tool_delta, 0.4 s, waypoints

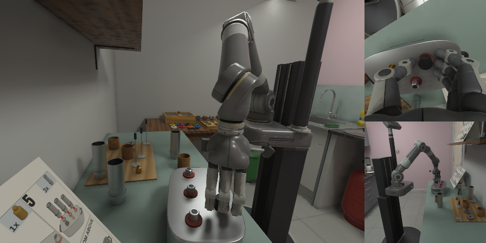R 118 291 383, 0 100 0, -24 0 -97, 45, tips 0 -35 176, 30 32 178, 0 33 178, -30 33 178. Base. Camera 419, 1 24 97, 100 -4 0

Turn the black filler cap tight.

R498500501500500404499t500500500i500500500m500500500r500500500
